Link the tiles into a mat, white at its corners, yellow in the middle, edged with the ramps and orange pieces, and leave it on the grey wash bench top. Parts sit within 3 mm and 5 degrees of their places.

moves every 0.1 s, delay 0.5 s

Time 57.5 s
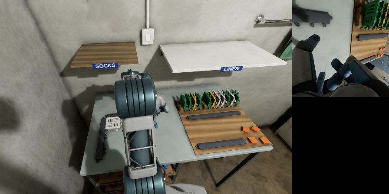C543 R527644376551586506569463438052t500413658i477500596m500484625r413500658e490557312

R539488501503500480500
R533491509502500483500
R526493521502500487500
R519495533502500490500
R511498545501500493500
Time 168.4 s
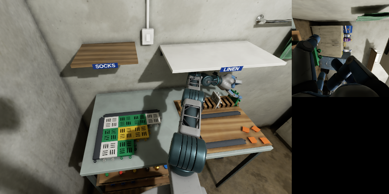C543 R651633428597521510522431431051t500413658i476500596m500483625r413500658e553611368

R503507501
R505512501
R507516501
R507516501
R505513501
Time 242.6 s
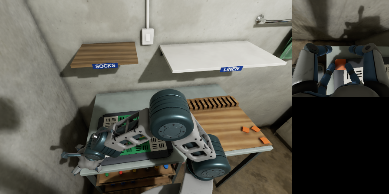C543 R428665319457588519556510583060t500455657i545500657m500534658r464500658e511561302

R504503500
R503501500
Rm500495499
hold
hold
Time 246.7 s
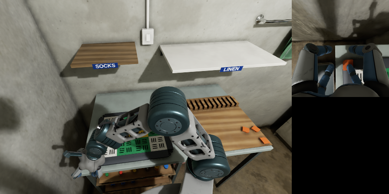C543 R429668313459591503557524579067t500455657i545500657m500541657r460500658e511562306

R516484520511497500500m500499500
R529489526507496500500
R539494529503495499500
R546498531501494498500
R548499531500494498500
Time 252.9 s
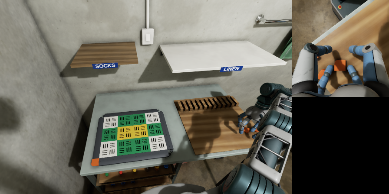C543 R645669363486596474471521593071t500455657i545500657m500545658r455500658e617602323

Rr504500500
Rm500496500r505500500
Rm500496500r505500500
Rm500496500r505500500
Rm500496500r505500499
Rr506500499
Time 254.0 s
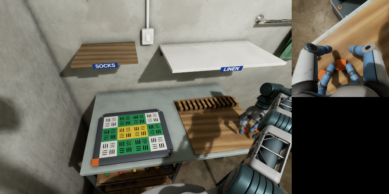C543 R645669363486596474471521593063t500455657i545500657m500536658r465500658e617602323

R499474500501500500500m500498499r498500500
R493474501501502500500
R488481502501504501500
R491492501
hold
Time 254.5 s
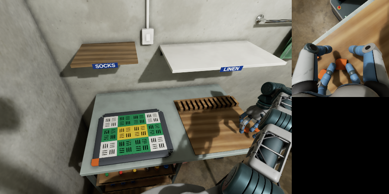C543 R645666363485595474471521594059t500455657i545500657m500532658r471500657e617597323

hold
hold
R501496498t500502500i498500500m500508500r492500500
R503494497499501499500t500501500i499500500m500513500r487500500
R505495496499502499500t500499500
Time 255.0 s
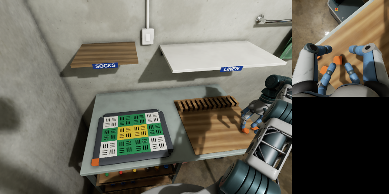C543 R642657364484596476475519595058t500455657i545500657m500532657r468500657e614588322

R505498496t500499500i501500500m500507500
R503499497
R501499499500500499500
hold
R500500500
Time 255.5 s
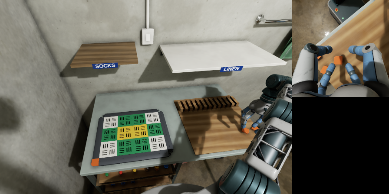C543 R643655363484596476476520595066t500456657i544500657m500541658r459500657e614587322

hold
R499505500
R499514500
R500522500
R501527500
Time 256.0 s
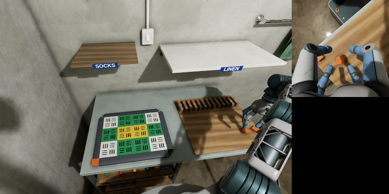C543 R644655362485596476477520595071t500455657i545500657m500545658r455500657e614588321

R500526500
R500522500
R500514500
R500506500500500501500
hold
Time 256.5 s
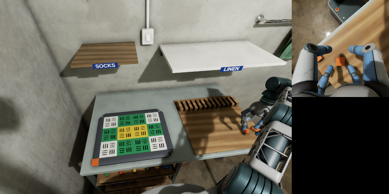C543 R644661362485596475477521595071t500455657i545500657m500545658r455500657e616595321

hold
hold
hold
R500499500
hold
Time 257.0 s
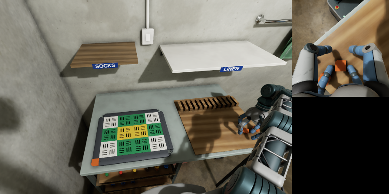C543 R644669362484596475476520595071t500455657i545500657m500545658r455500657e618600321

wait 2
Rm500496501r503500501
hold
Rr503500501
Rm500495500r504500500
Rm500494499r505500500
Rm500494499r505500500
Rm500494499r505500500
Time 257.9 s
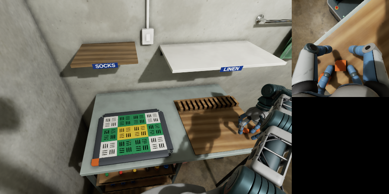C543 R644669362484596475476520595069t500455657i545500657m500543658r456500658e618600321

Rr505500500
Rm500495500r506500499
Rr507500499
Rr508500498
Rm500493498
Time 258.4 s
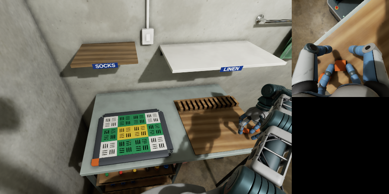C543 R644669362484596475476520595063t500455657i545500657m500536658r461500658e618600321

Rr508500498
R499496500
R499488501500500499500
R499479501
R498474500
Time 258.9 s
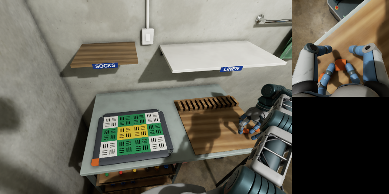C543 R644669362484596475476520595062t500455657i545500657m500536659r464500658e618600321

R493474501500502500500
R483479502500505501500
R471487504501509502500
R459494506502513502500
R450497507503516502500
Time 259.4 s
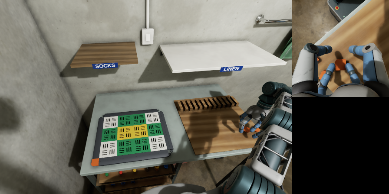C543 R644663362485596476477521595061t500455657i545500657m500535659r465500658e616593321

R444499507503517503500
R442500507504518503500
R442501508504518503500
R442500507504519503500
R442500508503519504500
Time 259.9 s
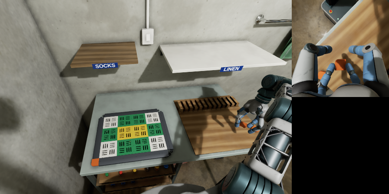C543 R630656364480596480491518598061t500455657i545500657m500535659r465500658e608579318

R442500508503518504500
R441500508504518504500
R441500508504518503500e477487488
R441500508503518503500
R441500508503519504500
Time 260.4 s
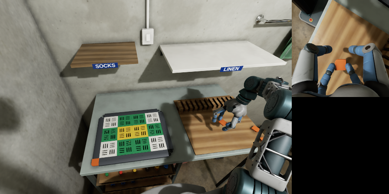C543 R600656369472596494522512597061t500455657i545500657m500535659r465500658e594565312

R441500509504519504500
R441499508504518503500
R442499508504518503500
R441500508504518503500
R441500508504518503500
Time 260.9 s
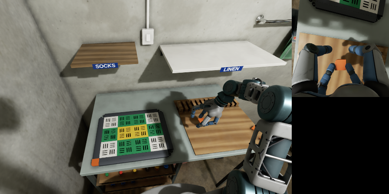C543 R570656373468594510552509585061t500455657i545500657m500535659r465500658e582558307

R441500508503518503500
R442500508503518502500e473500504
R442500508503518502500e471502507
R441499507504518503500e469501508
R440500508504518503500e464502512
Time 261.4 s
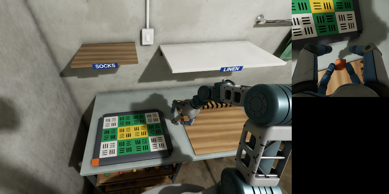C543 R539656378469591527576507564061t500455657i545500657m500535659r465500658e568554304

R441501508504518503500e460506514
R441500508504518502500
R441500508504518502500
R441501508504518503500
R441501508504519503500
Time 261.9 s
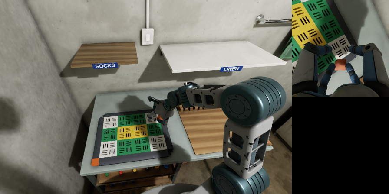C543 R509656383476588541593509537061t500455657i545500657m500535659r465500658e552554309

R441500508503519502500
R441500508503518502500
R441501509504518502500
R442500509504518503500
R441501509504518503500
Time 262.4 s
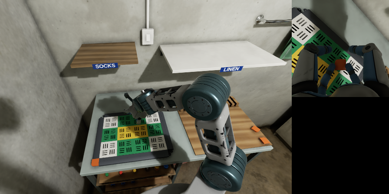C543 R479656387487584552599512506061t500455657i545500657m500535659r465500658e527560316

R441501509504518502500
R444503509503517502500
R450506510500515501500
R461512514496512500500
R471519516491508499500
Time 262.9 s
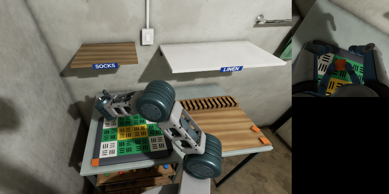C543 R449656392502581558595517474061t500455657i545500657m500535659r465500658e495572322

R482520516489504499500
R492516513491502499500
R498510509494500500500
hold
hold
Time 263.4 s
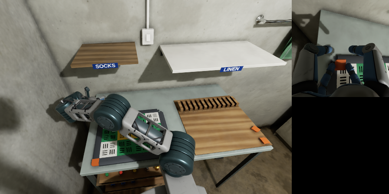C543 R424660398516583554584517449061t500455657i545500657m500535659r465500658e462589327

hold
R500500500
hold
R501503500
R501506499
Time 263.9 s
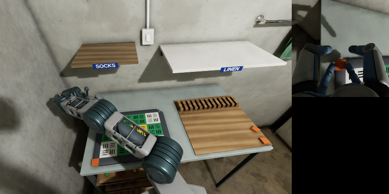C543 R420666402519588543583509445061t500455657i545500657m500535659r465500658e456596330

R501507499501501499500
R501506498
R500504497
R502501497
hold
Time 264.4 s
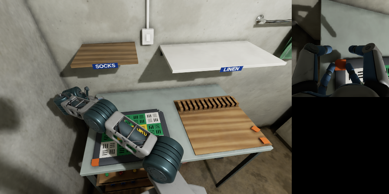C543 R421667402518588543583510445061t500455657i545500657m500535659r465500658e457596330

hold
hold
Rm500504500r496500500
hold
Rm500503499r497500499
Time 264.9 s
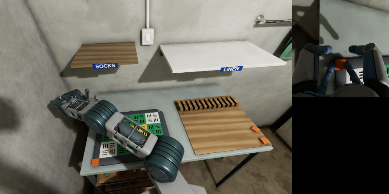C543 R421669401520588544583509445061t500455657i545500657m500535659r465500658e457596330

Rm500503499r496500499
Rm500504500r498500500
Rm500504500r498500500
hold
hold
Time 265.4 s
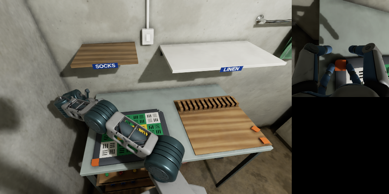C543 R421669401520588544583509445065t500455657i545500657m500539658r461500658e457596330

hold
R500495500
R499490500
R498490500499500502500
R497493501499500503500
R494496503499500505500
R490499503499500507500
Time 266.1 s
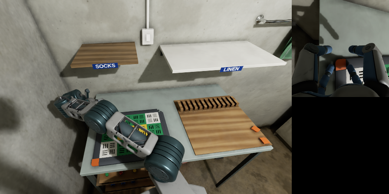C543 R421668401520588544583509445069t500455657i545500657m500543658r459500658e457596330

R489500502499500509500
R490500503499500509500
R491500502499500508500
R492503501499500506500
R496506501
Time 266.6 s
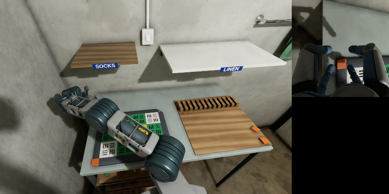C543 R418665401513589543582514445069t500455657i545500657m500543658r459500658e459594331

R499507501500500502500
R501505500
R505502499e507503501
R506501498m500500499
R506501499
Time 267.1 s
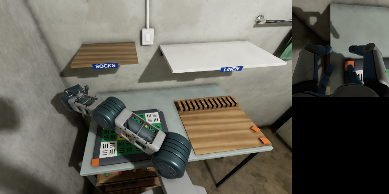C543 R414667402503591541580523444069t500455657i545500657m500543658r459500658e464595333

Rm500502499
hold
Rm500501500
Rm500500501
Rm500499501
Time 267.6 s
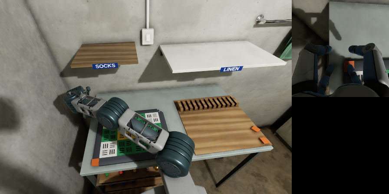C543 R415668402502591542579524444068t500455657i545500657m500542657r459500658e467596333

R501495500m500502501r496500500
R501488500
R502482498502500498500
R505479494506500495500m500501500
R512481488511500493500
R523482484514501491500
R537485484513501491500
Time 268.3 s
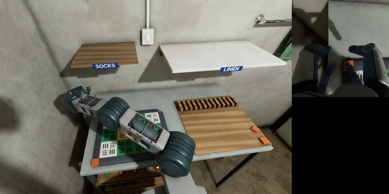C543 R416667402502591542579523444070t500455657i545500657m500544658r457500658e468595333

R548490485508501494500
R557494488
R560496490499500500500
R559499490497500500500
R558499490497500501500
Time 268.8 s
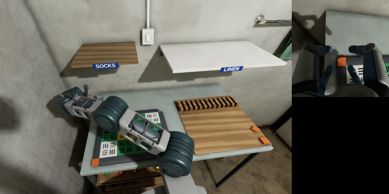C543 R423657397511583555582524447071t500455657i545500657m500545658r455500658e470587324

R559499490497501501500
R559498490497501501500
R558499491496500501500
R558499491496500502500
R559499491497500502500
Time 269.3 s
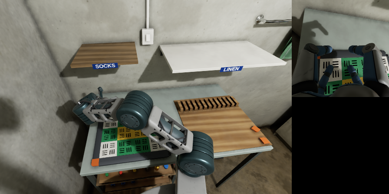C543 R452655391514580558582523448071t500455657i545500657m500545658r455500658e497574320

R559498490497500501500
R558498491497500501500
R558499491497500501500
R559499491497500501500
R558499490497500501500
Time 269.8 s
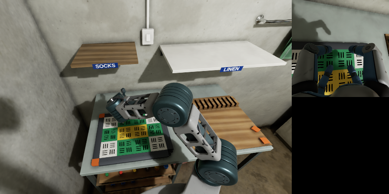C543 R482654386511583554582523447071t500455657i545500657m500545658r455500658e524563314

R558498491497500502500
R559499491497500502500
R559499491497500501500
R558499491497500501500
R558498491497501501500
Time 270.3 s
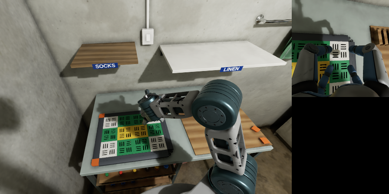C543 R513654381509586551582523447071t500455657i545500657m500545658r455500658e546556304

R559498491497501501500
R559498491497500502500
R558499491
R559499490498500501500
R558499490497500501500e517504487
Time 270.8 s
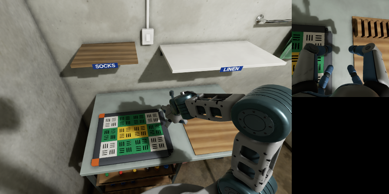C543 R543653376506588547581523446071t500455657i545500657m500545658r455500658e564552293

R559498491497500502500
R559499490498500502500
R558499491498500501500
R558499491497500501500
R559498491497500501500
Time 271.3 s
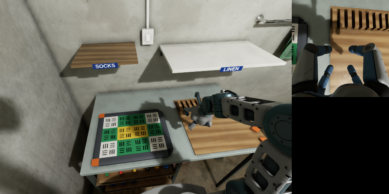C543 R573652371504590543580522445071t500455657i545500657m500545658r455500658e574551284

R559499491498500502500
R558499491498500502500
R558499490498501501500
R558499491498500501500e530515505
R558499491498500501500e532517505
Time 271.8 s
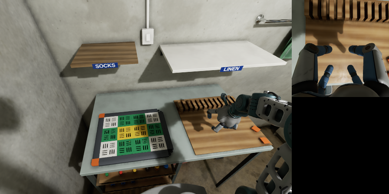C543 R604651366501592538580522444071t500455657i545500657m500545658r455500658e584553283

R559499490498500501500e533518507
R557499491498500501500e533519508
R552501492498500501500e532521509
R545504493498500501500e528521508
R533507495
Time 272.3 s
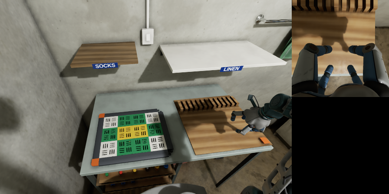C543 R634651361498594535580522444071t500455657i545500657m500545658r455500658e599560286

R520509497
R510507499
hold
hold
hold
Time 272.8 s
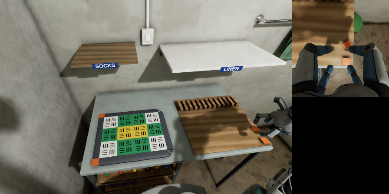C543 R660652356496595531579522443071t500455657i545500657m500545658r455500658e614570290

hold
R500506499
R499513499499500500500
R499520499
R499524499
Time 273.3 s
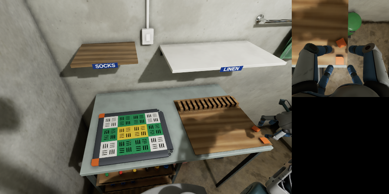C543 R665654356496595531579522443071t500455657i545500657m500545658r455500658e616572291

R499523499
R500519499500501500500
R499515500
R499512500
R500507500
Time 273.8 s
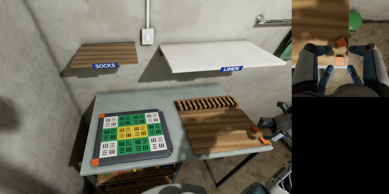C543 R664660355496595530579521443071t500455657i545500657m500545658r455500658e617574292

hold
hold
R500499500
R500498500
hold
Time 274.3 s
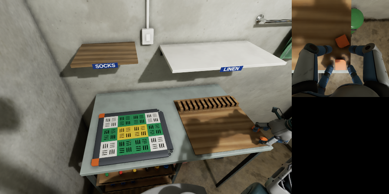C543 R664669355496595530579521442071t500455657i545500657m500545658r455500658e618576293

hold
hold
Rm500496500r504500500
hold
Rr504500500
Rm500496500r504500500
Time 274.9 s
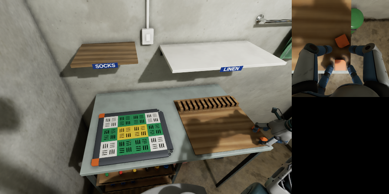C543 R664669355496595530579521442070t500455657i545500657m500544658r456500658e618576293

Rm500496500r504500500
Rm500496500r504500500
Rm500496500r504500500
Rm500496500r505500500
Rm500495500r505500500
Rr505500500
Rm500495500r506500499
Rm500494499r507500498
Rm500493498r508500498
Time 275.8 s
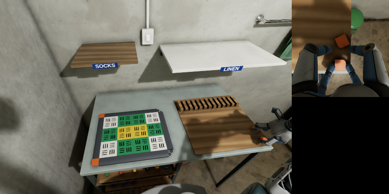C543 R664669355496595530579521442063t500455657i545500657m500537658r464500658e618576293

R500496500m500492498
R500489500501499500500
R499481501
R499475501e496494494
R494475503501500501500m500500499r499500500
R486480504m500503500
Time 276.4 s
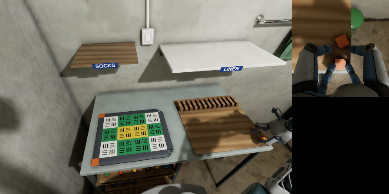C543 R664668355496595530579521442061t500455657i545500657m500535658r466500658e618576293

R482487507501500501500
hold
R497499501
hold
hold
